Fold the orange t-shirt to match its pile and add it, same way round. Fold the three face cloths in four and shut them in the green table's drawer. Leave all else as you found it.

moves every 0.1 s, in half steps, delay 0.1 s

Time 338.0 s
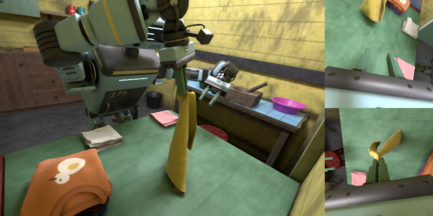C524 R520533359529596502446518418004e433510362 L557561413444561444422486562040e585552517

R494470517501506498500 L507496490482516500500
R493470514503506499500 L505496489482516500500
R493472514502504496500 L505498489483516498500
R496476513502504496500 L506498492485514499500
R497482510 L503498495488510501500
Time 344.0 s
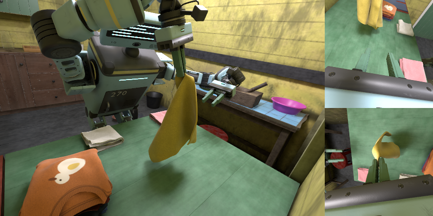C524 R518523364532595502446520418004e432506364 L559560410434550443435500576040e585557514

R499494502494476499500 L497498496
R499494502492474498500 L496498496497500501500
R499494502492472498500
R499492502491472500500e500494504 L496500496499502502500
R499494502491472500500 L496498496
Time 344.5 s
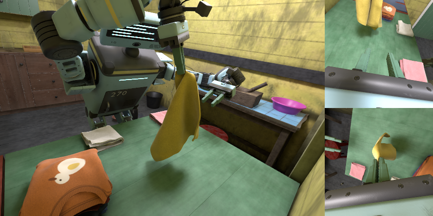C524 R518521364532595503470514406004e432506364 L558560409433549444436501577040e585558512

R499494502492472498500 L497498496
R499494502492472498500 L497500496498500499500
R500494500491472500500 L496500496497502501500
R500494500491472500500 L496498496
R499494502491472500500 L497498496
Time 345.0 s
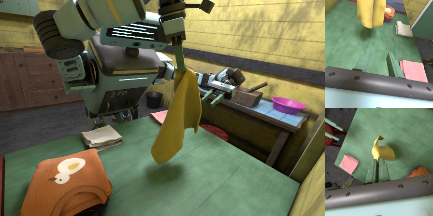C524 R518519364532595504493507400004e433506365 L557559408432548444437501577040e585558511

R499494502492472498500 L497498496
R500496500492472498500 L496498496497502501500
R501496498492474498500 L496500496
R500496500491474500500e500494504 L497500496
R500496500489472499500 L497498496
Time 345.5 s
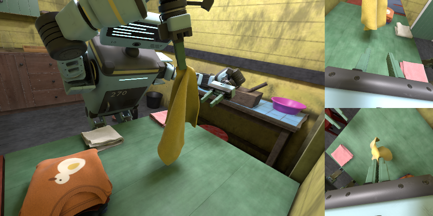C524 R518518365531595505522498402004e435506365 L556559407432547444437502578040e584558510

R500494500490472497500 L496498496
R500496500490472497500 L496500496497502501500
R500498500490472497500 L497500496
R501498498491474500500 L497500496
R499496497491474500500 L497498496
